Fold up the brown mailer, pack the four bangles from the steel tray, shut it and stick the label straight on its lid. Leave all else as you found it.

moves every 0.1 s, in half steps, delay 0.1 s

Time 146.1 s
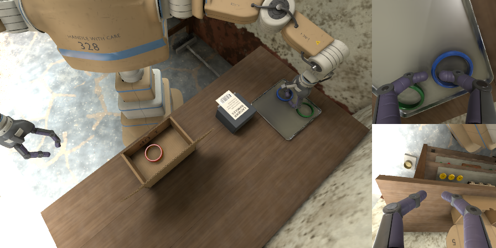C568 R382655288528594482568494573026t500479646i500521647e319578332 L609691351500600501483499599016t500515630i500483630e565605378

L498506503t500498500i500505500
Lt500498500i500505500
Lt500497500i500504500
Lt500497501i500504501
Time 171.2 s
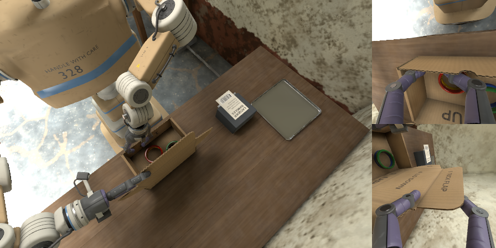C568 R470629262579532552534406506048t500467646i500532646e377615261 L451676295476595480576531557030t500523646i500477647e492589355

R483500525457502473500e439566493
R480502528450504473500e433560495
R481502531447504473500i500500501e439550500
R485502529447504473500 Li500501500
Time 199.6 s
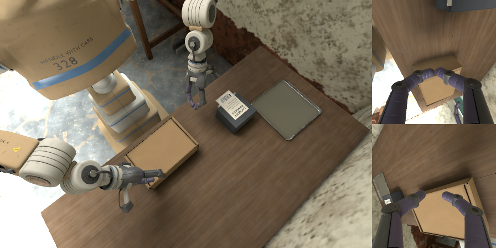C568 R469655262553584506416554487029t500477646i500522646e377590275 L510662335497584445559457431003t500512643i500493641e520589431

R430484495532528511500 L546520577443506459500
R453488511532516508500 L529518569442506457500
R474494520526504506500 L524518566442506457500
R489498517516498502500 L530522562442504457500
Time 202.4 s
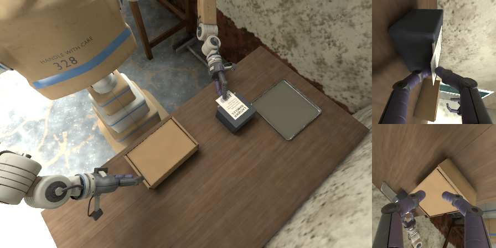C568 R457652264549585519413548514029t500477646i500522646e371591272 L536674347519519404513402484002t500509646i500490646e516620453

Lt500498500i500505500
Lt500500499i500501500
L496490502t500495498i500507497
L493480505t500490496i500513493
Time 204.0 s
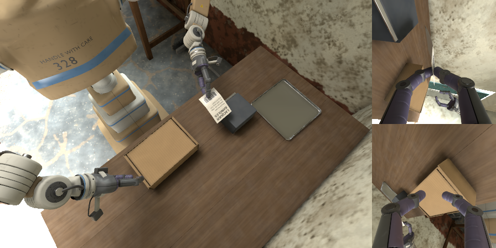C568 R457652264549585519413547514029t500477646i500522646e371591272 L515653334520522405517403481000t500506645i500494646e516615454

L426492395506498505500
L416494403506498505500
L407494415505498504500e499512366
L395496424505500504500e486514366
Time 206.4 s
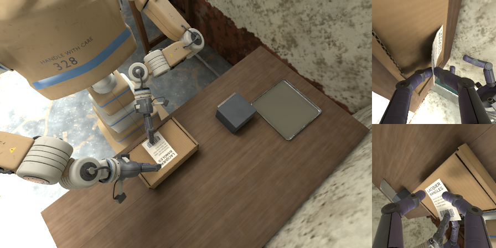C568 R471656275549585520413547514029t500477646i500522646e383593279 L466664298513550414538418458000t500506645i500494646e496655396

R529510528 L500508500522502520500e482472437
R530512529 L503508500527500521500e544404435
R530516529 L512508502526498518500e551400452
R525522530 L509504502523498516500e531430468
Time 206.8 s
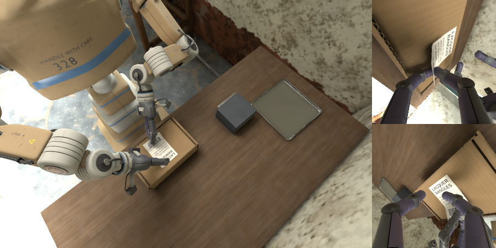C568 R478659280549585520413547514029t500476646i500522646e390595284 L467667298505564424549432446000t500506645i500494646e497645385

R518528529 L500500503516500512500e515458481
R513528526 L499496502
R508532519
R501530511
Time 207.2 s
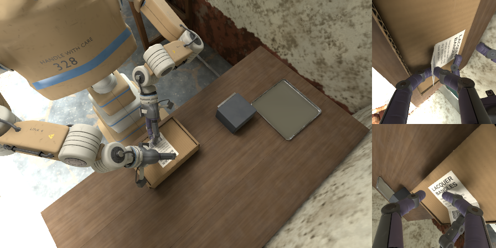C568 R481666285549585520413547514029t500477646i500522646e393599286 L467668299501569428553439441000t500506645i500494646e499640383

R499524504
R496524502i500502501
R497524500i500505503
Ri500509505
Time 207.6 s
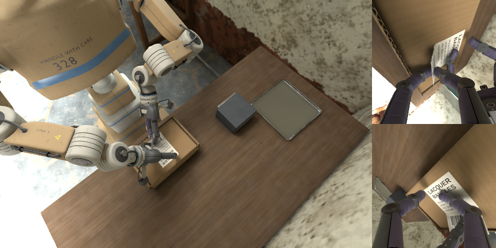C568 R481669285549585520413547514020t500476646i500513642e393601286 L467668299501570428552438441000t500506645i500494646e499640383

R500516500i500514506
Ri500517507
Ri500520508
Ri500522508 L499494502t500494497i500509496
Ri500525509 L501494498t500501500i500501500e506488499
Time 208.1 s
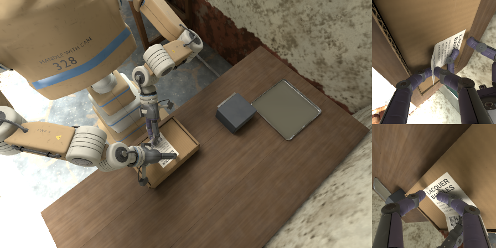C568 R481669285549585520413547514019t500476646i500512642e393601286 L467668299501570428552438441000t500506645i500494646e499640383

Ri500527509 L502492497t500502500i500498500e508484499
Ri500529508 L502492497t500504500i500496500e510480497
Ri500531508 L502494497t500507500i500492500e507486498
Ri500533507 Li500492500
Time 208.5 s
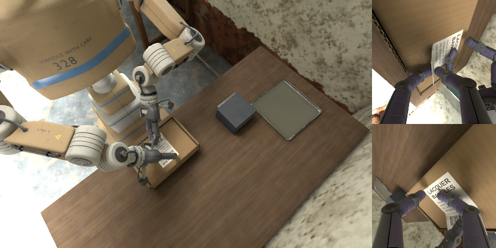C568 R481668285549585519413547514020t500476646i500513644e393601286 L468667298501570428552438441004t500511646i500490646e501637383

Ri500535507 L498496503i500492500
Ri500536506 L491496508e503490500
Ri500537506 L486496514i500497500e506486499
Ri500538506 L483494518e506486499
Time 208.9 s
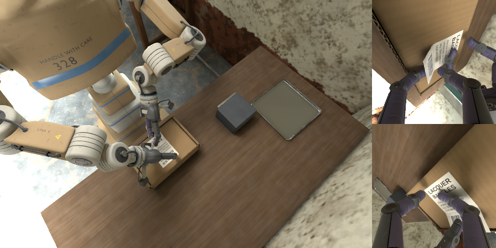C568 R481668285549585520413547514022t500476646i500515644e393601286 L467667298502570428553438441014t500515646i500484647e501637383

Ri500538505 L479494519e505484497
Ri500539505 L478492521i500498499e507480495
L477492523e502480494
Ri500537504 L478494521e504482495
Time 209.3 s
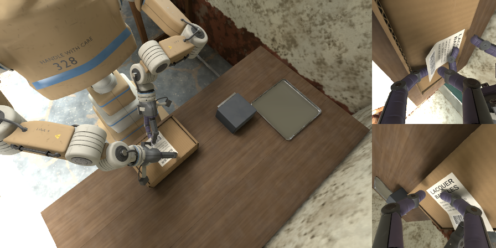C568 R481667286549585520413547514026t500476646i500519645e393600286 L465668301502569428553438442013t500515646i500485648e502634383

Ri500537504 L477490525503502502500i500498498e506474492
L475488534506502502500i500497498e509456489
L475484541509502502500e511436486
L480484541510502503500e513428490
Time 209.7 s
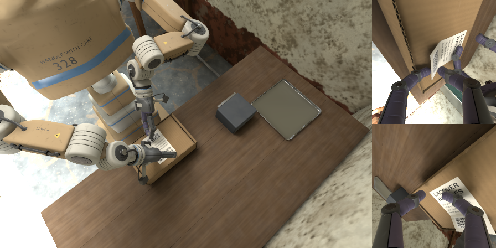C568 R481667286549585520413547514028t500476646i500522645e393600286 L462667306502571429553439440013t500515646i500486646e504629382

L489490532510500503500i500500501e511438493
Ri500535504 L494494523509500502500i500501501e502454494
L496494515i500502501e502470497
hold
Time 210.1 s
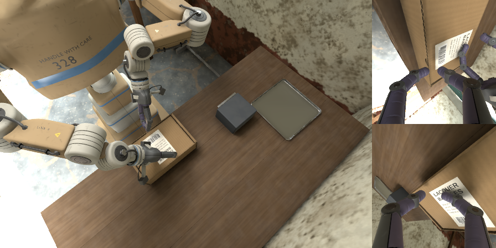C568 R481667286549585520413547514028t500476646i500521645e394600287 L460665312501575433553443437014t500515646i500484646e506617380

Ri500534504 L499498502
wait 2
Ri500534505
hold
L501498498
hold
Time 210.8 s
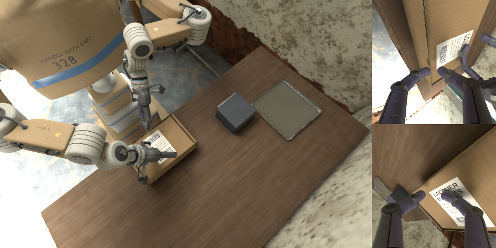C568 R481667286549585520413547514028t500476646i500521645e394600287 L460665313500575434553444437013t500515646i500486647e506615380

hold
Ri500533505
hold
R499526494 L503498502t500506501i500494500
R498516496 L517494511505500504500t500518501i500482500e515486520
R497504498 L534490522509502507500t500518500i500482500e532468543
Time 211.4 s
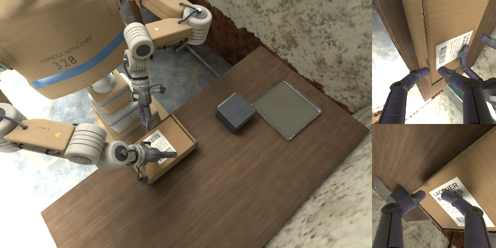C568 R481667286549585520413547514028t500476646i500521645e394600287 L461665313500576435554445436026t500522647i500479647e507614382

R494492501 L555484536514502514500e550450576
R488486506 L570480551518502517500e555448598
R475488521500502500500i500527502 L579476555519502518500t500501500e550458607
R466494537i500521501 L580474551519500518500
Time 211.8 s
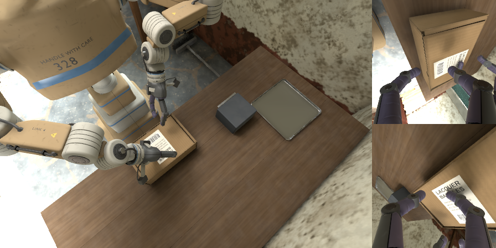C568 R481665286549585519413547514040t500476646i500533649e392599285 L473662321492581442558456431050t500534646i500467647e515607394

R461498543500504500500i500514500 L585472545519496515500
R461498543i500508500 L587472539518492512500e515476558
R462498544500504500500i500503500 L588472534517488508500e505462542
R464500543i500498500 L587470531517486508500e499450533
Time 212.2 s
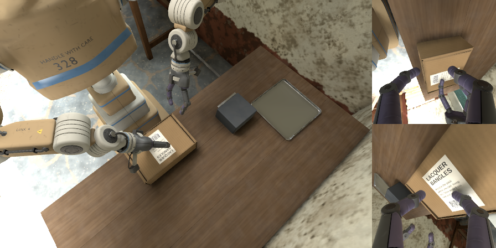C568 R474664295550585517413547517049t500476646i500542650e384599278 L493657330486587454565473429051t500534646i500467647e521599413

R469508532501502498500i500494499 L587468529515486507500e494446521
R480518522i500491499 L586470527516486505500e491448511
R488520511i500491498 L571476523515488504500e492460501
R493520505502500501500i500493499 L552482518510490503500e491468495
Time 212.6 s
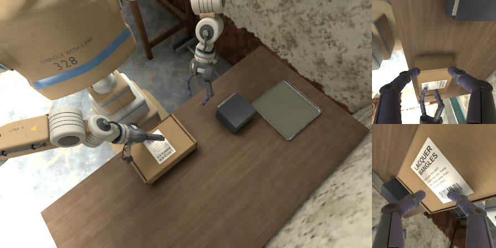C568 R469666300550585517414548518035t500476646i500529647e381601276 L510651336485591462572484433051t500534646i500467647e520589417

R497520500i500496500 L528490510e494480495
R497520500i500499501
hold
R498508499
